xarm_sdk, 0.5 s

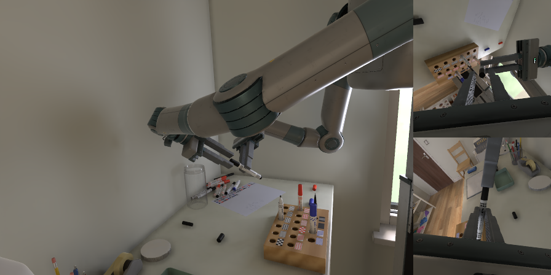R 452 -100 239, 14 85 -50, 69 -44 -57, 15. L 506 -68 279, -72 -35 -60, -6 -82 56, 33. Base. Camera 476 742 530, 12 -97 -21, -99 -11 -8
right.set_servo_cartesian([452.5, -99.9, 239.1, -131.5, -40.9, 20.9])
right.set_gripper_position(101)
left.set_servo_cartesian([506.1, -67.9, 278.6, 136.7, 34.6, -32.6])
left.set_gripper_position(222)
base.move(0.0, 0.0, 0.0)

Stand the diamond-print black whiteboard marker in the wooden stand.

right.set_servo_cartesian([452.6, -99.8, 238.9, -131.5, -40.8, 20.9])
right.set_gripper_position(62)
left.set_servo_cartesian([492.1, -74.5, 266.6, 136.7, 34.4, -32.7])
